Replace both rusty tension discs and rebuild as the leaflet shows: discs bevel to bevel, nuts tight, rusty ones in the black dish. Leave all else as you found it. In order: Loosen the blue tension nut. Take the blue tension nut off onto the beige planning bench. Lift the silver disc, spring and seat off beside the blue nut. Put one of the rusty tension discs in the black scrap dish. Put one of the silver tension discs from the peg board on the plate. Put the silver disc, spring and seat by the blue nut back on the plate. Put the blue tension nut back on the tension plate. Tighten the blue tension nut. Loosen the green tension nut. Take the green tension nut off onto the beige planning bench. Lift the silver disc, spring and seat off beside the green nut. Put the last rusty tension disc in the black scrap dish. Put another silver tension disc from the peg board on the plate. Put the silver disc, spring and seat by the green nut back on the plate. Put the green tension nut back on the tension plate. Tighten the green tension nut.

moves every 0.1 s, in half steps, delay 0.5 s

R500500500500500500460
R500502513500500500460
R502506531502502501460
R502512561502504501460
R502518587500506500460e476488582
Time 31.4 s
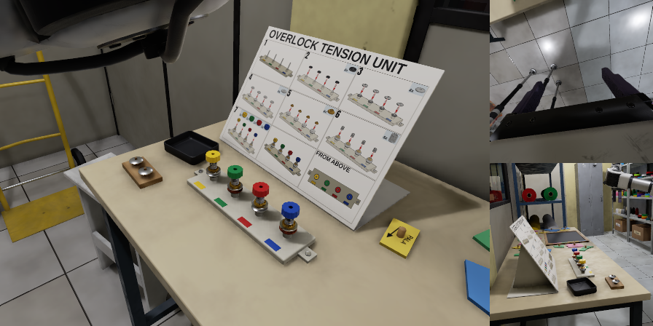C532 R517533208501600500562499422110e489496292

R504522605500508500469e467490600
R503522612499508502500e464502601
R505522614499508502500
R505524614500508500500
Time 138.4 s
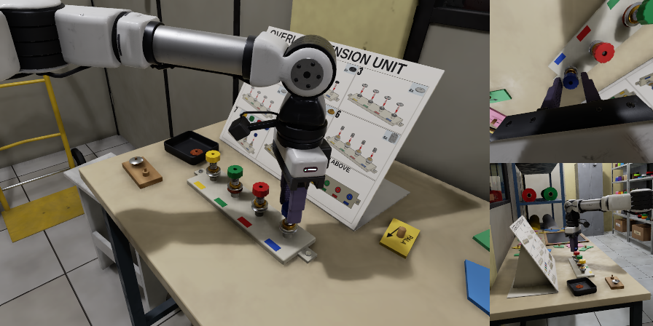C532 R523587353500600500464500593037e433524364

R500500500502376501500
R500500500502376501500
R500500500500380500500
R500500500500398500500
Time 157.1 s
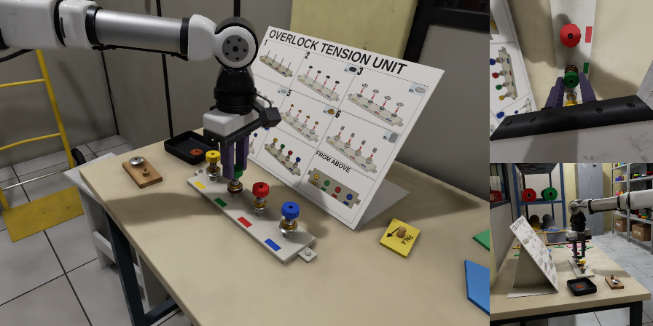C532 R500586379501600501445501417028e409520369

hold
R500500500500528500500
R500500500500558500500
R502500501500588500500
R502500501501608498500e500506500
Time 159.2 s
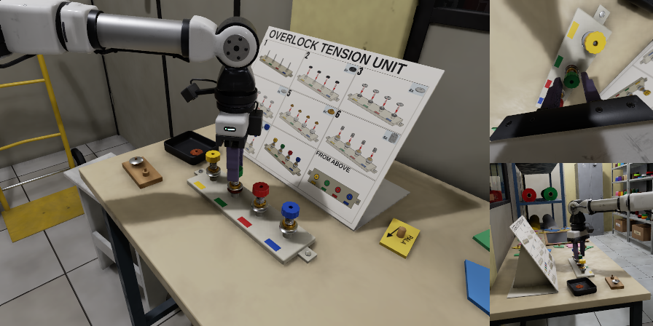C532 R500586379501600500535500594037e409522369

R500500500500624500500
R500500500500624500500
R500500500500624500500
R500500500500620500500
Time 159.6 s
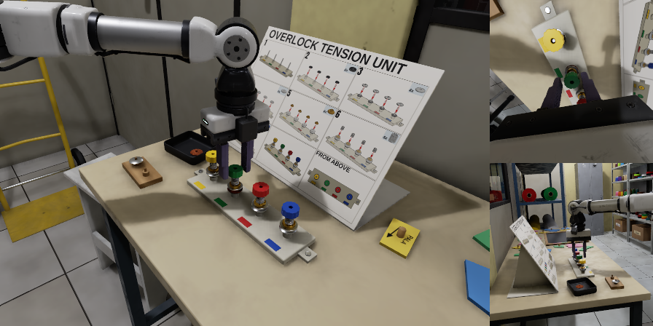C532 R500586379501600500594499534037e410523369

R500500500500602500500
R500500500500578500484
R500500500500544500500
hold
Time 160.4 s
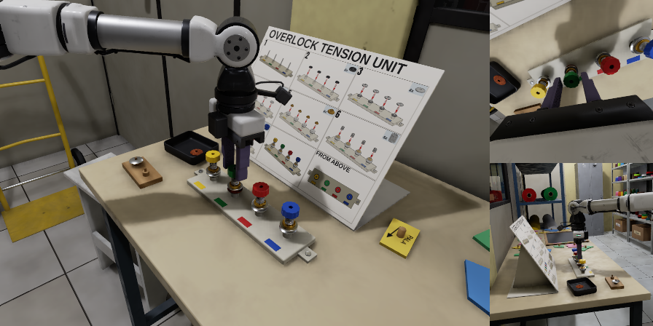C532 R500586379500600500547500412028e410523369

R500500500500474500500
R500500500500444500500e497508500
R500500500500412500500
R500500500500390500500
R500500500500380500500
R500500500500376500500
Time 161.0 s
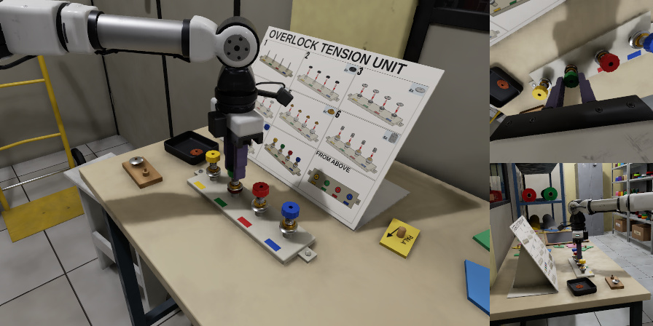C532 R500586379500600500551500414027e410523369

R500500500499376502500
R499500502499376502500
R499500502499376502500
R499500502500376503500
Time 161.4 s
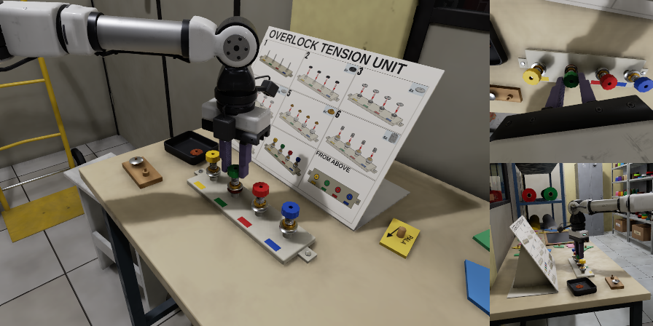C532 R500586379501600500595499468027e410523369

R497500500500376503500e500502500
R498500499502376501500
R498500499499376502500
R498500499499376502500
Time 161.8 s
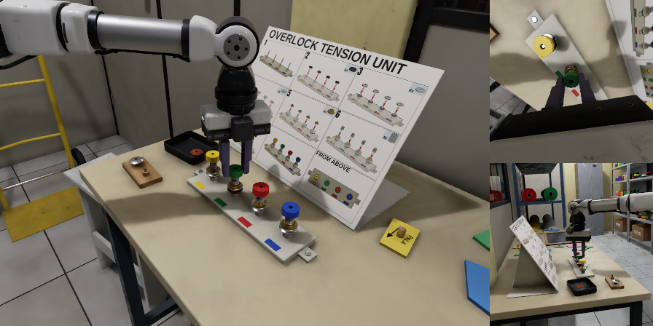C532 R500586379501600499586499551027e410522369

R498500499499376502500
R498500499499376502500
R498500499499376502500
R498500499499376502500e500504500
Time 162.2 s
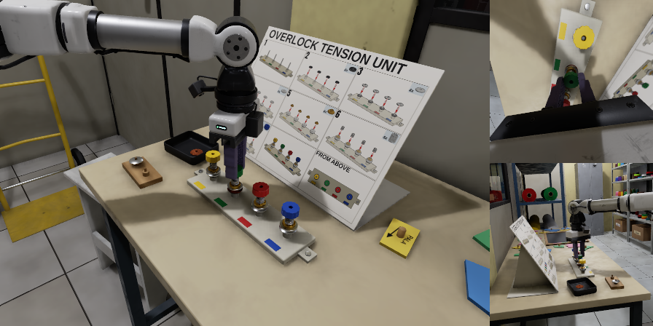C532 R500586379501600500517500599026e410522369

R498500499497376500500
R498500499497376500500
R498500499497376500500
R498500499497376500500
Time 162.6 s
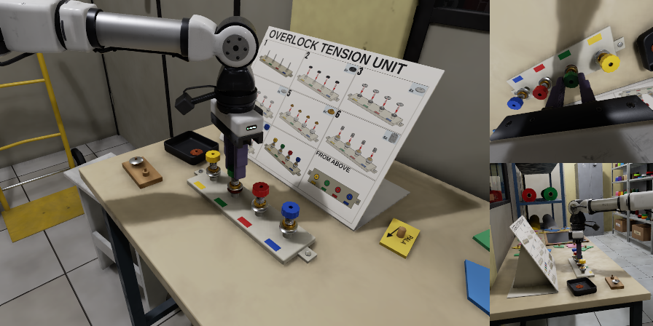C532 R500586379501600501436500577026e409521369

R498500499497376500500
R498500499499380502500
R498500499499398502500
R498500499499422502511
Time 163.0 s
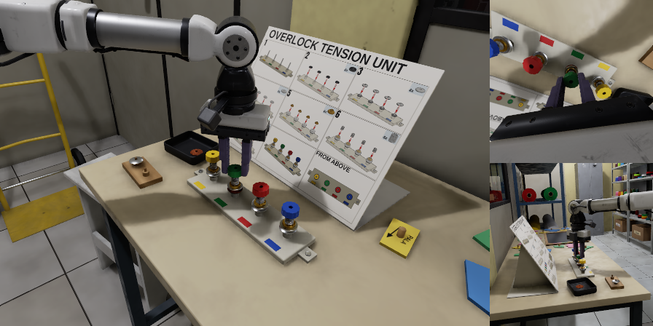C532 R500586379501600501400501501026e409521369

R498500499499456502500
R498500499499482502500
hold
hold
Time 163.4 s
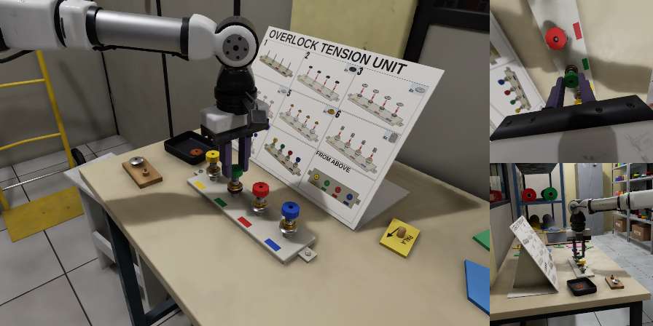C532 R500586379501600500430501428026e410520369

hold
hold
hold
R500500500500528500500
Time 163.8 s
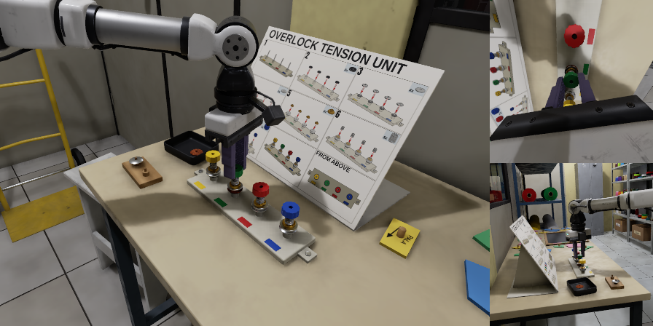C532 R500586379501600500446501416037e410520369

R500500500498558499500
R500500500498588499500
R502500501501608498500
R502498501501620498500e500508500
R500498500501624498500
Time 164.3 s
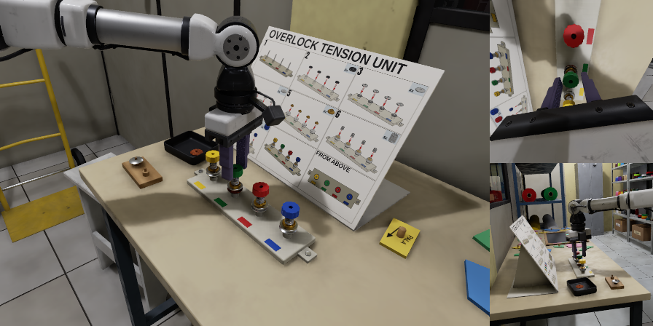C532 R500586379500600500441500419037e410520369

R500500500500624500500
R500500500500624500500
R501502498500624500500
R500500500501624498500
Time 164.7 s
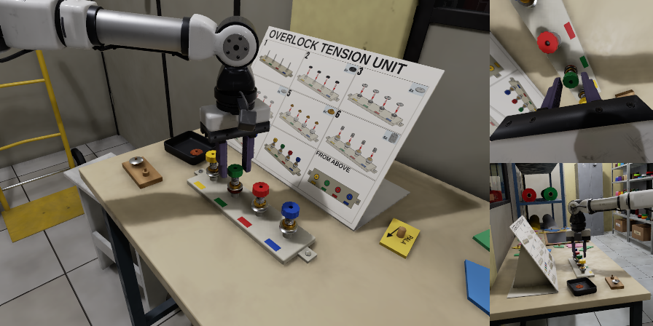C532 R500586379501600500403501477037e410521369

R500500500500624497500
R499500502498624499500
R500500500500624500500
R500500500501624498500
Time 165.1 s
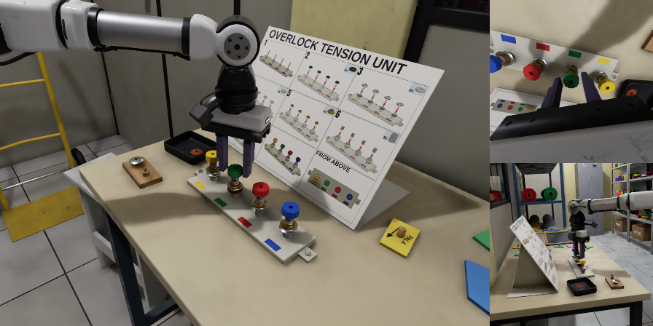C532 R500586379500600500419500559037e410521369

R498500499501624498500
R498500499500624500500
R501500498500624500500
R502500501500624500500
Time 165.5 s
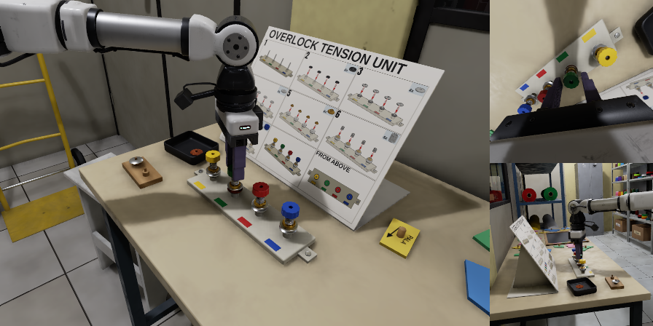C532 R500586379501600499493501600037e410522369

R500500500500624500500
R500500500500624500500
R500500500500624497500
R500500500500624497500
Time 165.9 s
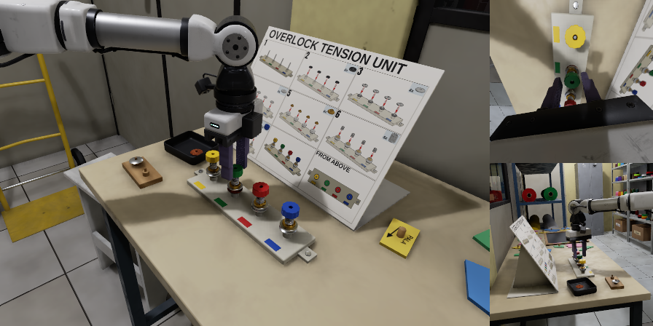C532 R500586379501600500571500570037e410522369

R500500500501624498500
R500500500500620500500e502510501
R500500500500602500500
R500500500500578500484
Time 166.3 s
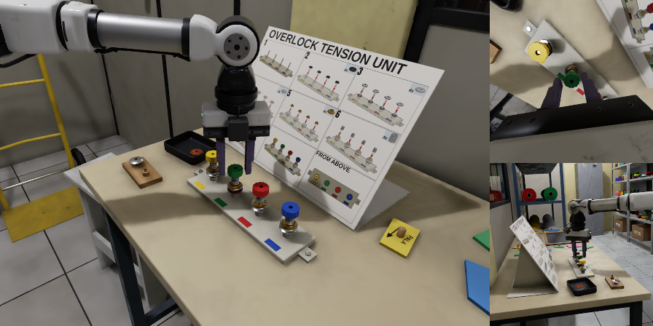C532 R500586379501600500600499491037e410522369

R500502500500544500500
hold
R500500500500502500500
hold
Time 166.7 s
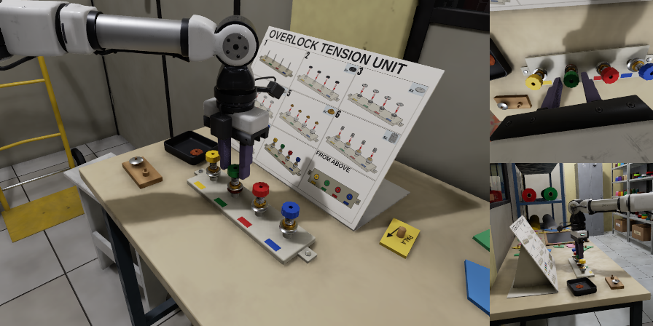C532 R500585379501600499562499422037e409524369

hold
hold
R500500500500500500493
R500500500500500500504
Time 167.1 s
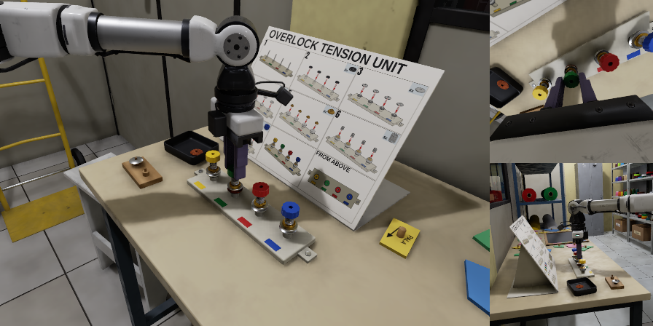C532 R500586379501600499546499411028e410524369

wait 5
R500500500500474500500
R500500500500444500500
R500500500502410501500
R500500500502390501500
R500500500500380503500
R500500500499376502500
R500500500499376502500
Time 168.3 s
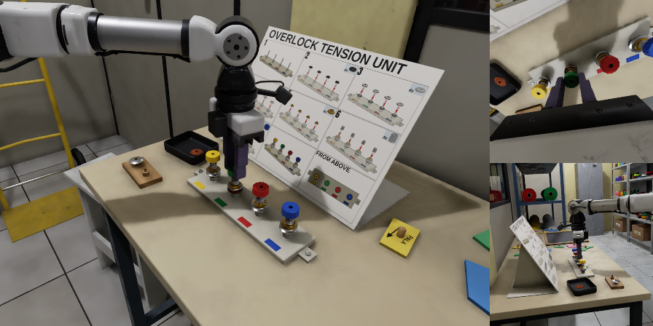C532 R500586379501600499561499421028e409524369

R500500500499376502500
R499500502499376502500e499506502
R497500500499376502500
R497500500499376502500
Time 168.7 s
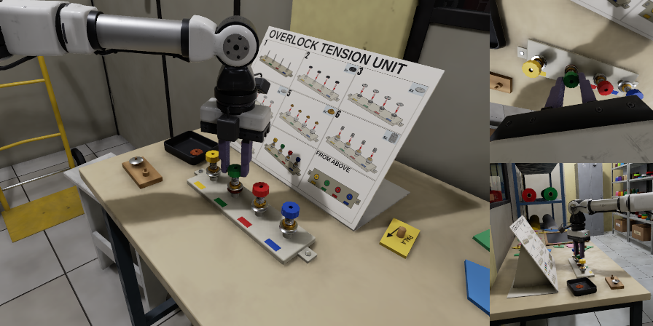C532 R500586379501600500599499489028e410523369

R498500499499376502500
R498500499499376502500
R498500499498376503500
R498500499498376503500
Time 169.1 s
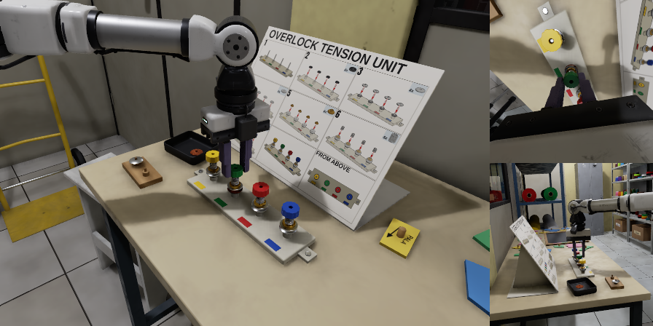C532 R500586379501600500573499568028e409523369

R498498499499376502500
R498498499499376502500
R498498499499376502500
R498498499499376502500
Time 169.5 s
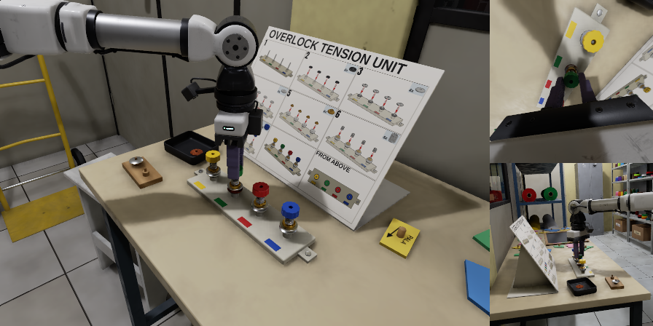C532 R500586379501600500495500600028e409522369

R498498499499376502500e500502500
R498498499499376502500
R498498499499376502500
R498498499499376502500
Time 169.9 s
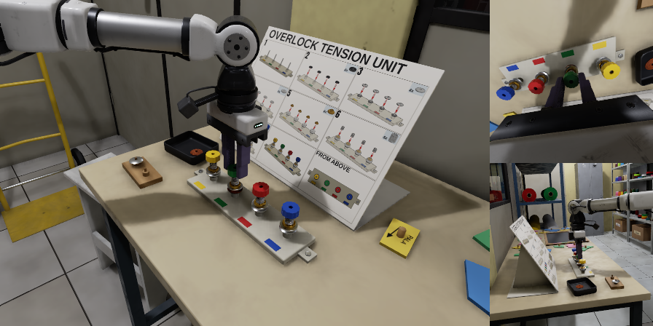C532 R500586379501600500421501561028e410521369

R498498499499380502500
R498498499499398502500
R498498499499422502510
R498498499499454502500
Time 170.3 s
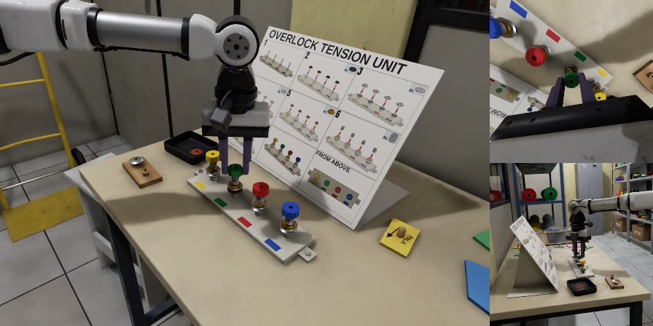C532 R500586379501600500402501480028e410521369

hold
hold
hold
hold
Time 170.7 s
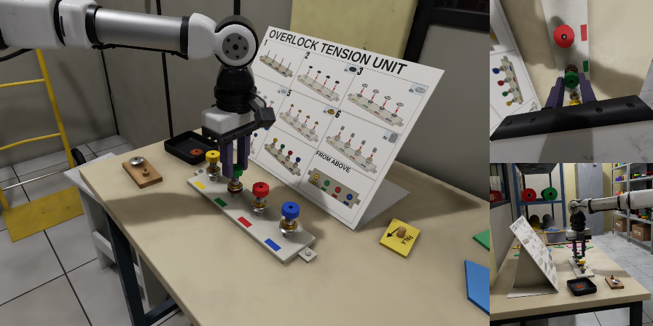C532 R500586379501600500440501420028e409520369

hold
hold
R501502498500526500500
R500502500500556500500
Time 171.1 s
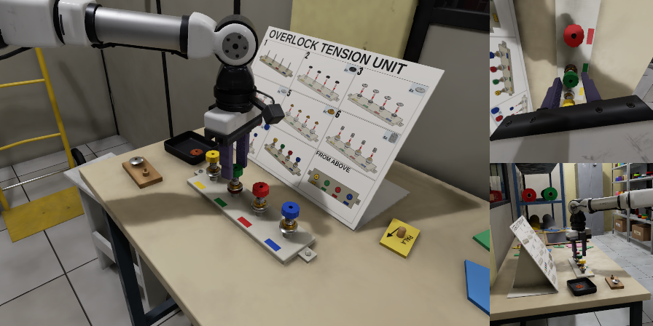C532 R500585379501600500446500416038e410519369

R500500500500590500500e500508500
R500500500501610498500
R502500501500620497500
R502500501500624500500
R500500500500624500500
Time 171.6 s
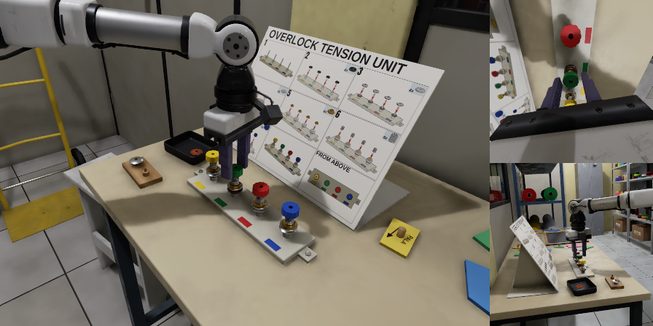C532 R500586379501600500432500427038e410520369

R500500500501624498500
R499500502500624497500
R500500500500624500500
R500500500500624500500
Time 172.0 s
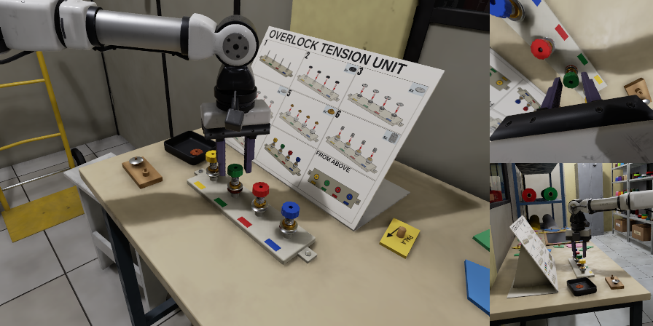C532 R500585379501600499400501498038e410521369

R500500500501624498500
R498500499501624498500
R498500499500624500500
R500500500500624500500
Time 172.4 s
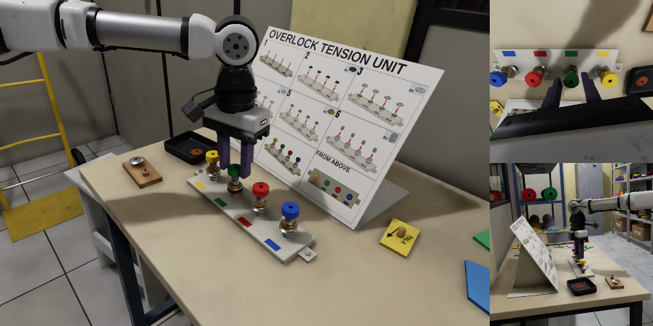C532 R500585379501600500434501575038e410521369

R502502501498624499500
R500502500498624499500
R500500500500624500500
R500500500501624498500
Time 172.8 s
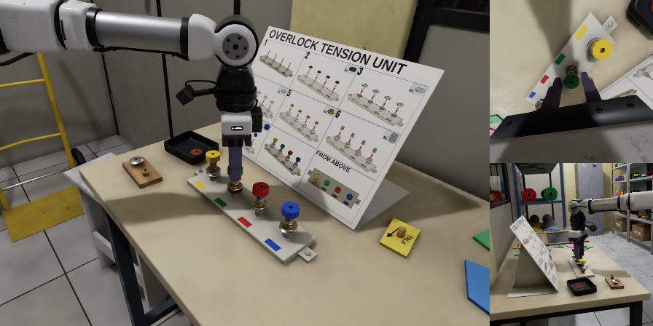C532 R500585379501600500514500599038e409522369

R501500498501624498500
R500500500500622500500
R500500500500624500500
R500500500500624500500
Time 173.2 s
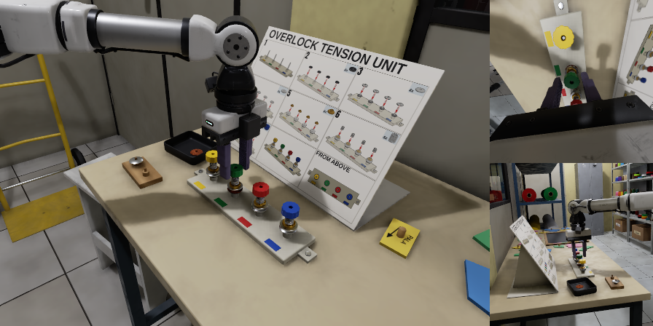C532 R500586379501600499585500553038e410522369

R500500500501620498500
R500500500501602498500
R500500500500578500483e497510500
R500500500500544500500
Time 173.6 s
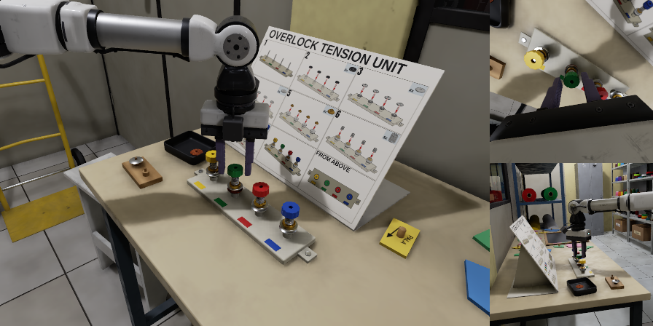C532 R500586379500600500595499470038e410522369

hold
R500502500500502500500
hold
hold
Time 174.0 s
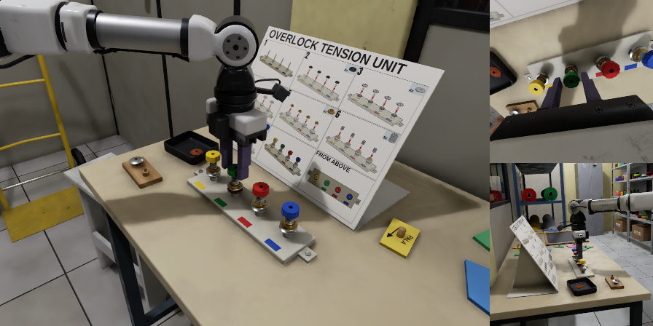C532 R500586379501600500552500415038e409523369

hold
R500502500500500500504
hold
hold
hold
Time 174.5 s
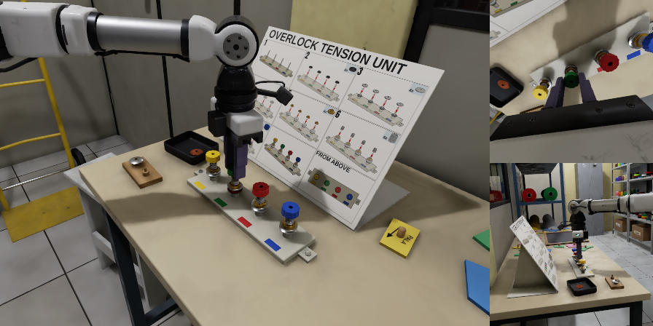C532 R500586379501600500546500411028e409524369

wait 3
R500502500500474500500
R500502500499444502500
R500502500499412502500
R500502500499390502500
R500502500500378500500
R500502500500374500500
R500502500499374502500
R500502500499376502500
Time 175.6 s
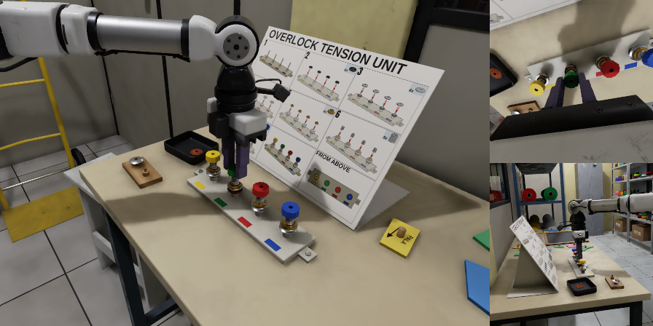C532 R500586379501600500573499431028e410523369

R500502500499376502500
R497502500499376502500e497504500
R497500500499374502500
R497500500499374502500
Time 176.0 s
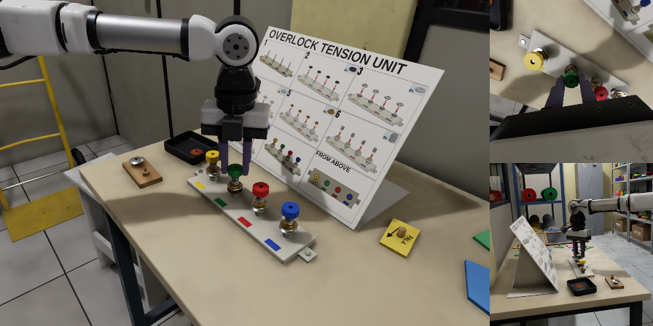C532 R500585379501600500599499510028e410523369

R498500499499374502500
R498500499499376502500
R498500499498376503500
R498500499498376503500
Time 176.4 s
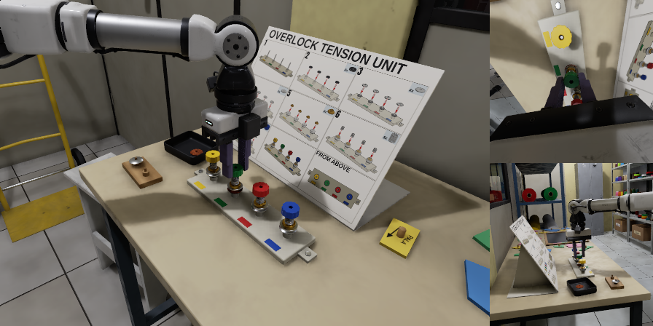C532 R500585379501600500557499582028e409523369

R498500499499376502500
R498500499499374502500e500504500
R498500499497374500500
R498500499499376502500
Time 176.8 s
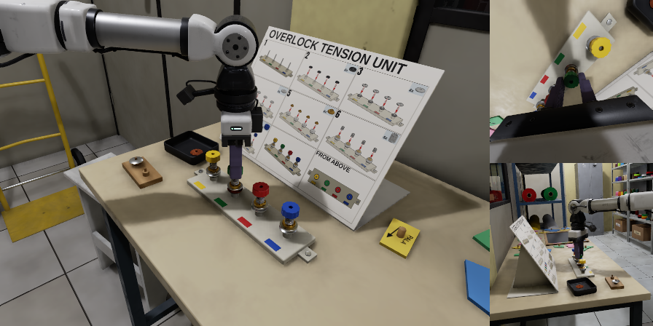C532 R500585379501600500474500597028e410522369

R498500499499376502500
R498500499500376500500
R498500499499376502500
R498500499499380502500
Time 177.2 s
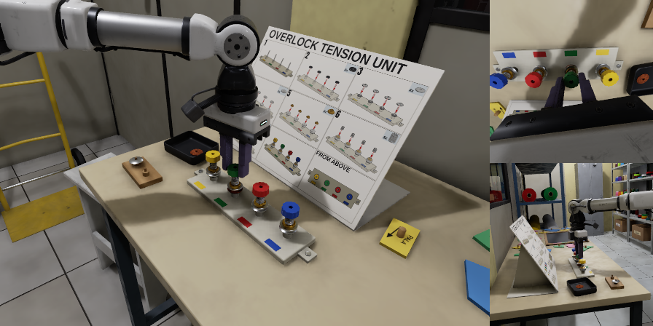C532 R500585379501600500410501543028e410522369

R500500500499398502500
R500500500500422500500
R500498500500456500500
R500496500500482500500
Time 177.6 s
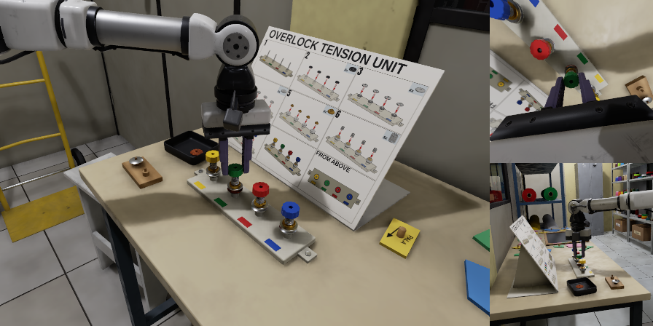C532 R500585379501600500409501459028e410521369

hold
R500496500
hold
hold
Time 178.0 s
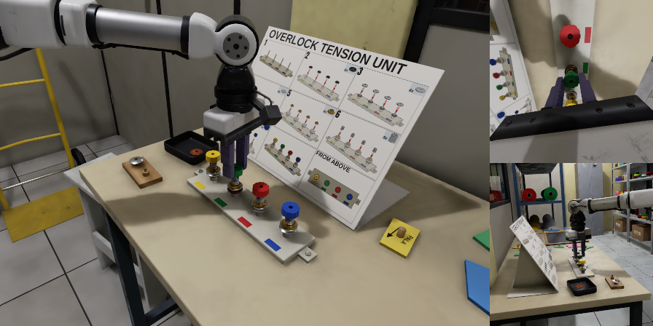C532 R500585379501600500445500417028e410519369

hold
R500484500
R498468496
R490462483500502500500
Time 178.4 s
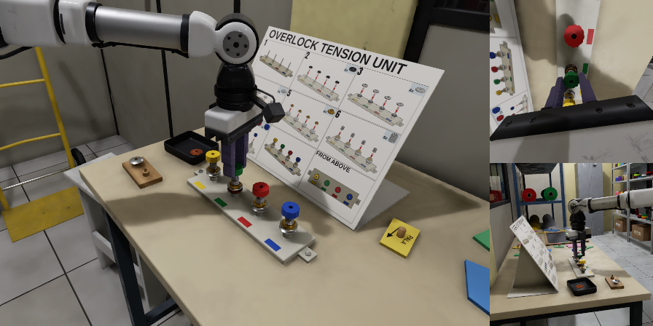C532 R500585379501600500446500416028e410519369

R480470463
R467484440500504500500
R459502424500506500500
R462536427499506502500
R470564443499506502500
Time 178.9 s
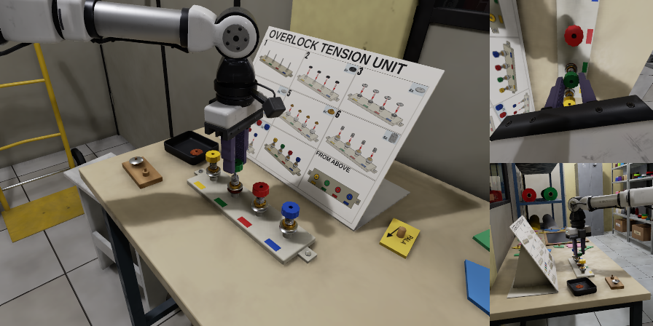C532 R500581379501600500446500416028e409516369

R484580465
R490578483500504500500
R498566493
R500550497
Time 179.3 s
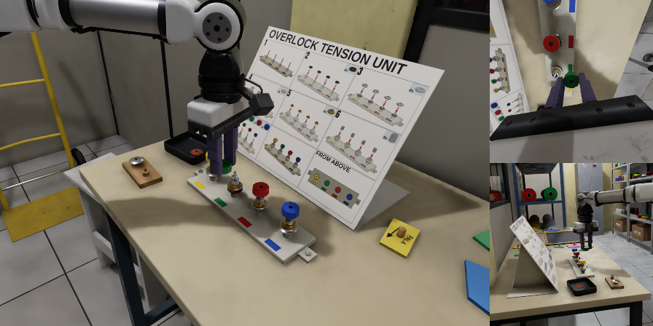C532 R493579366501600500443501418028e401515369

R500528500
hold
hold
hold
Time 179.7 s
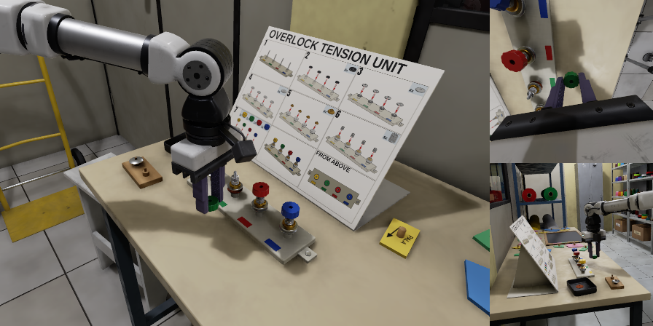C532 R490594360500600500441500419028e400522369

R500502500
R500506500
R500510500
R500510500
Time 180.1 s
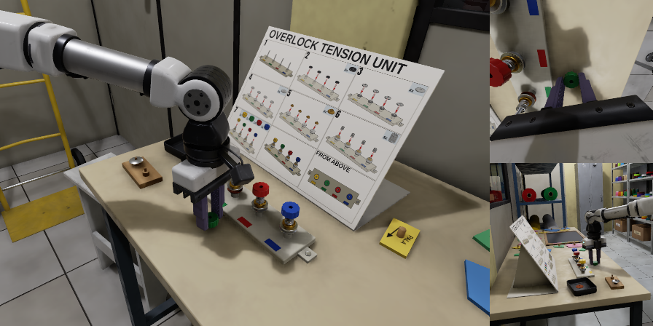C532 R490599360501600500441500420028e401524369

R500510500
R500510500
R500500500
hold
hold
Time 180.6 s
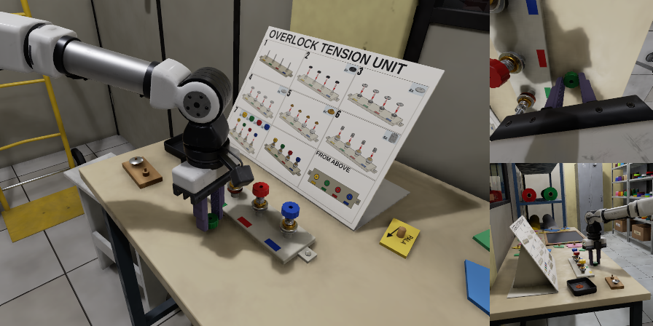C532 R490600360501600500441500420028e401525369

hold
hold
hold
R500500500500500500512
